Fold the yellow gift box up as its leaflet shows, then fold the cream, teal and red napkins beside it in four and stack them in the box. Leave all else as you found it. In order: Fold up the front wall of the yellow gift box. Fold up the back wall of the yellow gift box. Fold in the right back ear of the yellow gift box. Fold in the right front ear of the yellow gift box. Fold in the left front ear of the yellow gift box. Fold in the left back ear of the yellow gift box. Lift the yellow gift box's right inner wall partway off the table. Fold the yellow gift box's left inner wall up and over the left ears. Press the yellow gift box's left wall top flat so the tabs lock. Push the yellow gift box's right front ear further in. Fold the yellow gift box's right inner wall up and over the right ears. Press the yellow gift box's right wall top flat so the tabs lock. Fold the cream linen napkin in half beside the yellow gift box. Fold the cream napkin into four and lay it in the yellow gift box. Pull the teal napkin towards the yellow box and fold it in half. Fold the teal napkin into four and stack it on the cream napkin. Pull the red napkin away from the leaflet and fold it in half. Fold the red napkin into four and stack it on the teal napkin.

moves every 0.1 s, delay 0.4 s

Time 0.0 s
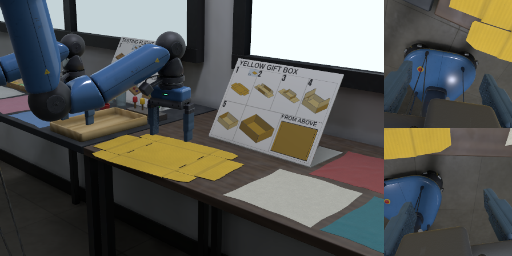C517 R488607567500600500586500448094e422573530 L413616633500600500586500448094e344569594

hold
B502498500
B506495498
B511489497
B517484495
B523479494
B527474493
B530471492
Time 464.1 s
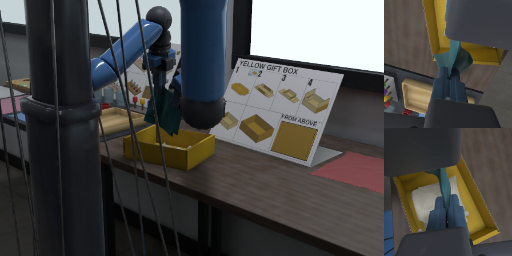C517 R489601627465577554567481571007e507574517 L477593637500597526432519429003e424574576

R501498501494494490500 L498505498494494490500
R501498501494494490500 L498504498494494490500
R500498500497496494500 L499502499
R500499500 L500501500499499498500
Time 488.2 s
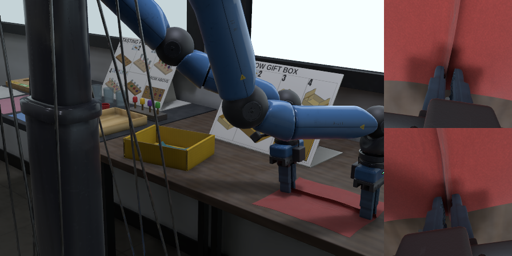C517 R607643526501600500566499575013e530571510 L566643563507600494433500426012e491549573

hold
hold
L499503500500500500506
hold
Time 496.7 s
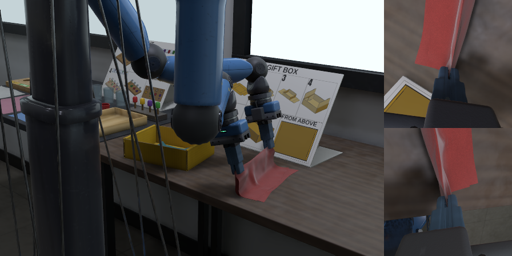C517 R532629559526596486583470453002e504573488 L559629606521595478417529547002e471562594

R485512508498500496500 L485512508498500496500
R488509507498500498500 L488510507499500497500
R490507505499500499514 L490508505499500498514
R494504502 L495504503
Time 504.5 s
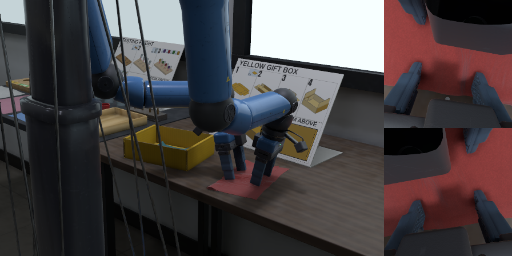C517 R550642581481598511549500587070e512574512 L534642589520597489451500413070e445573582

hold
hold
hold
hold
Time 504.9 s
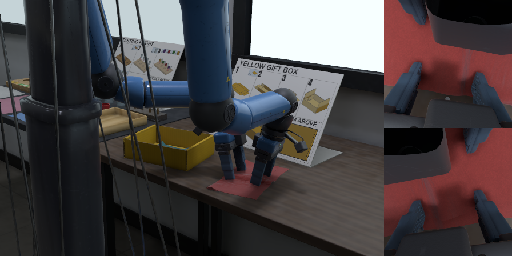C517 R550642581481598511549500587070e512574512 L534642589520597489451500413070e445573582

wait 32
R500502499500500500496 L500502500500500500496
hold
hold
hold
L500502501501500500496
R500502500500500500496
hold
hold
R500502500500500500496 L500502500500500500496
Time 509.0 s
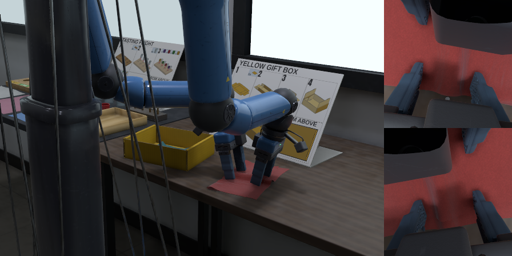C517 R550642581481598511549500587066e512574512 L534642589520597488451500413066e445573582

hold
R500502500500500500497 L500502501500500500496
hold
hold
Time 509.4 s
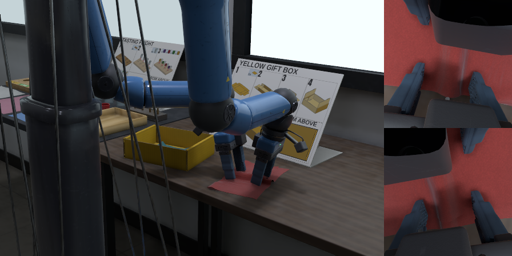C517 R550642581481598511549500587058e512574512 L534642589520597489451500413059e445573582

R500502500500500500496 L500502500501500500496
hold
R500502500500500500496 L500502500500500500497
hold
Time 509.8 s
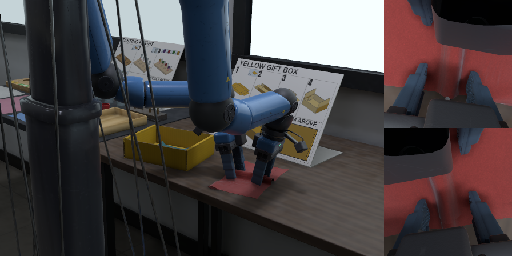C517 R550642581481598511549500587056e512574512 L534642589520597488451500413055e445573582

L500502501
R500502499500500501496 L500502501500500499496
hold
R500502500500500500497 L499502500501500500496
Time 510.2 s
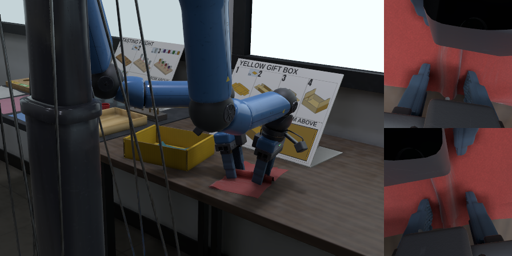C517 R550642581481598511549500587048e512574512 L534642589520597489451500413048e445573582

hold
L500502501
R500502500500500500496 L500502501500500500496
hold
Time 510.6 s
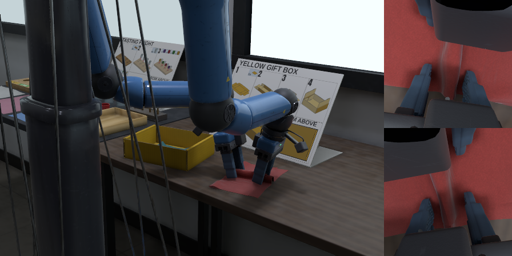C517 R550642581481597511549500587041e512574512 L534642589521597489451500413041e444573582

R500502499500500500497 L500502500500500500497
hold
hold
R500502500500500500496 L500502501500501500496
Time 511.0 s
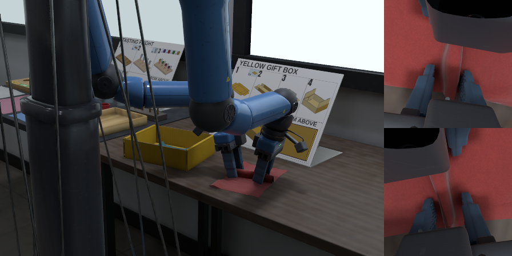C517 R550642581481598511549500587038e512574512 L534642589521597489451500413037e444573582

hold
R500502500500500500496 L499502500500500500497
hold
hold
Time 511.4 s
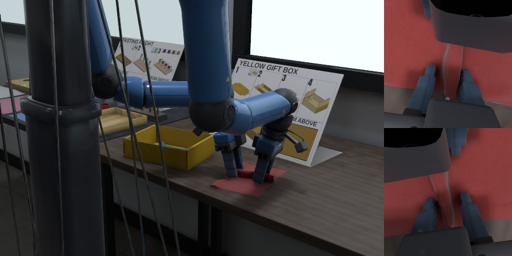C517 R550642581481598511549499587031e512574512 L534642589521597489451500413030e444573582

R500502500500500500496 L500502500500500501496
hold
R500502499500500500497 L500502501500500500497
hold
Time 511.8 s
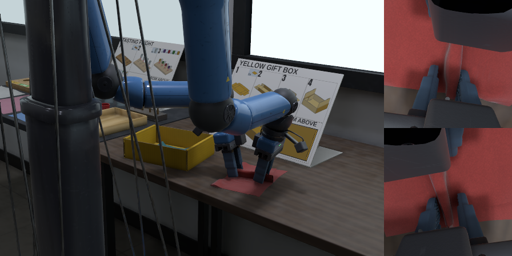C517 R550642581481598511549499587027e512574512 L534642589521597488451500413027e444573582

hold
R500502500500500501496 L499502500501500500496
hold
R500502500500500500497 L500502500500500500497
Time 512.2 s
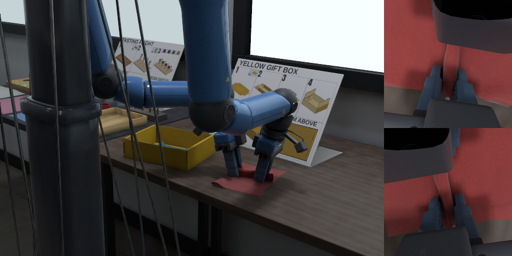C517 R550642581481598512549499587020e512574512 L534642589521597488451500413021e445573582

hold
L500502501
hold
hold
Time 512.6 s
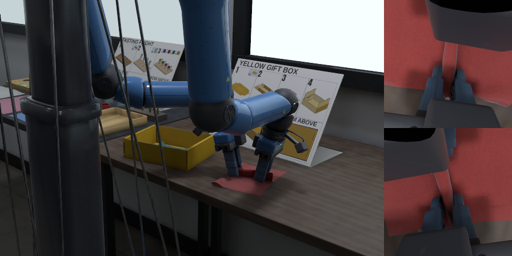C517 R550642581480597512549499587017e512574512 L534642589521597489451501413017e444573582

R500502500500500500496 L500502501500500500496
hold
R500502500499500500497 L500502501500500501497
hold
R500503500500500500497 L500502500500500500497
hold
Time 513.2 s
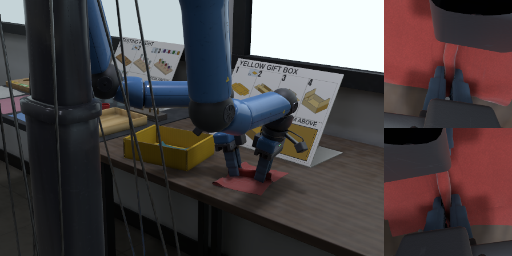C517 R550642581481597512549499587011e512574512 L534642589521597489451500413011e444573582

hold
hold
R500501500 L499499501
R500497499 L499496501
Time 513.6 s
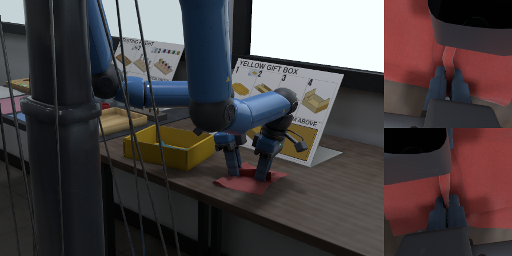C517 R550642581481598511549499587007e512574512 L534642589520597489451500413010e445573582

R500493499 L500492500
R500488500 L500487500
R500483500 L500483500
R500480500 L499481500
R500479500 L499479500
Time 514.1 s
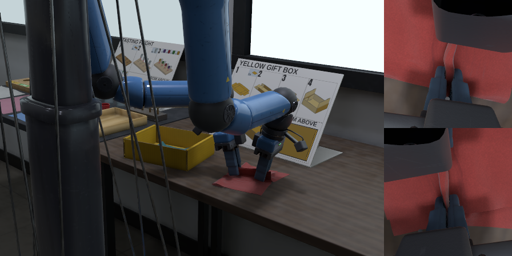C517 R550642581481598511549499587006e512574512 L534642589521597489451500413010e444573582

R500478500 L500478500
R500475500501500500500 L500475500501500500500
R500472500502500499500 L500472500502500499500
R500471499502500499500 L500471500503500498500
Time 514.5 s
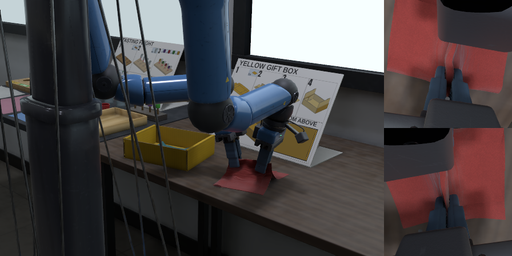C517 R550635581481598511549499587006e512574511 L534635589521597489451500413010e443573582

R499471500503500498500 L499471500504500498500
R498471502505500497500 L498471502505501498500
R497474504505500498500 L497474504505501497500
R498484503503500499500 L498484503503500498500
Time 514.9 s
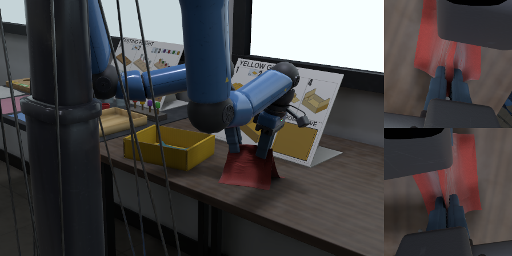C517 R550623581482597513549497587006e511574511 L534623590521597490451502413010e443573582

hold
hold
hold
hold
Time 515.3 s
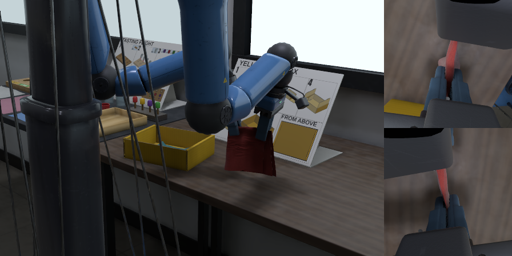C517 R550612581485597518549491587006e510574510 L534612590525597496450509414010e442573581

hold
hold
hold
hold
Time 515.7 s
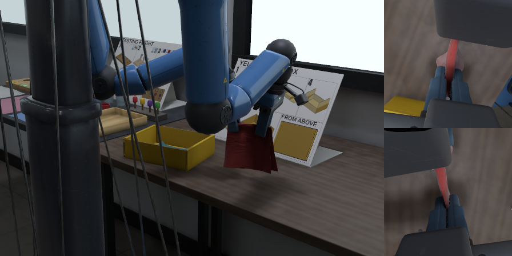C517 R549610582485597520549490587006e510574510 L533609591525597498451511414010e442573581

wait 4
R495488508503500498500 L495488508503500499500
R490477516505500497500 L490477516505500497500
R486475523506500497500 L486476523506500497500
R483479529506500497500 L482480529506500497500
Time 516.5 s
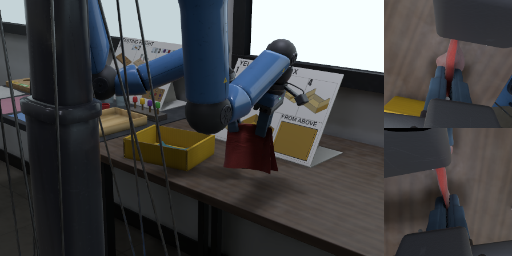C517 R549610582485597520549490587006e510574510 L533610591525597498451511414010e442573581

R480485534505500497500 L480485534505500497500
R479491537504500498500 L479491537504500498500
R479495538503500499500 L480495539
R479497539 L479498540501500500500
